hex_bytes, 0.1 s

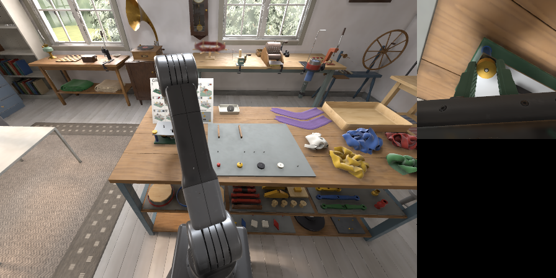R -115 591 734, 0 100 0, -84 0 -54, 26. Base. Head 3 41. Camera 679, 0 66 75, 100 0 0

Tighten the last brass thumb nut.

800800800800800800A1D800800800800800
